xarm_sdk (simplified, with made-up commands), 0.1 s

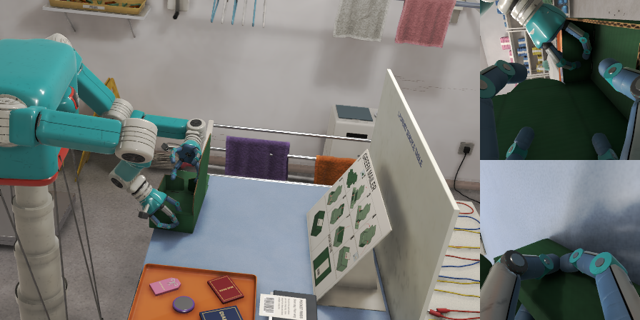R 453 -128 33, 71 -11 -69, -38 77 -51, 13, tips 0 -8 120, 8 0 120, 0 18 120, -17 0 121. L 472 61 108, -17 -97 -17, -65 24 -72, 85, tips 0 52 123, 46 0 123, 0 -46 123, -56 0 122. Base. Camera 481 -1591 1087, 9 87 -49, 99 -5 9
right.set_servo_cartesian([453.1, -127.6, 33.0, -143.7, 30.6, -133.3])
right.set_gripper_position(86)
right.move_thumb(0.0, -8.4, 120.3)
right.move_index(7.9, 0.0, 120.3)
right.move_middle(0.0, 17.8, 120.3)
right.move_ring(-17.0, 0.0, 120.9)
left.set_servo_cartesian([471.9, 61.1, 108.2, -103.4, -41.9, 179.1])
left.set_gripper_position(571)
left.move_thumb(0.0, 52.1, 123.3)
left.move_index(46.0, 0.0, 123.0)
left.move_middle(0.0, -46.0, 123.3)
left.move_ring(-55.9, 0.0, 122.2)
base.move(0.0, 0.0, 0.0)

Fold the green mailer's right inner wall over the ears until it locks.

right.set_servo_cartesian([453.0, -127.3, 30.3, -143.1, 30.8, -132.9])
right.set_gripper_position(4)
right.move_thumb(0.0, -2.1, 116.8)
right.move_index(-1.9, 0.0, 115.0)
right.move_middle(0.0, 9.5, 117.2)
right.move_ring(-5.4, 0.0, 116.1)
left.set_servo_cartesian([471.2, 61.6, 103.0, -102.8, -42.9, 178.8])
left.set_gripper_position(574)
left.move_thumb(0.0, 52.1, 122.3)
left.move_index(46.1, 0.0, 122.9)
left.move_middle(0.0, -46.4, 123.2)
left.move_ring(-60.9, 0.0, 121.2)
